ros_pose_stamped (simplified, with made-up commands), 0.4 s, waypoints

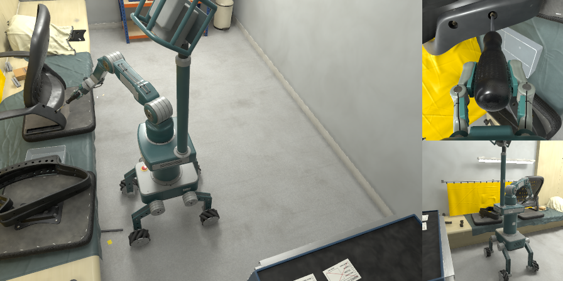R 457 -552 334, 80 -1 -59, -59 1 -80, 31. Base. Camera 192 1013 1569, -28 -59 -75, -94 33 9
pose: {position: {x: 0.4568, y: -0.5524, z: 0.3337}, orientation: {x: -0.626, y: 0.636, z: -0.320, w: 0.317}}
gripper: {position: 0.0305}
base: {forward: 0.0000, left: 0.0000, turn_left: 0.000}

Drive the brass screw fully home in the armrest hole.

pose: {position: {x: 0.4547, y: -0.5503, z: 0.3378}, orientation: {x: -0.810, y: 0.377, z: -0.411, w: 0.183}}
gripper: {position: 0.0000}
base: {forward: 0.0000, left: -0.0001, turn_left: 0.000}
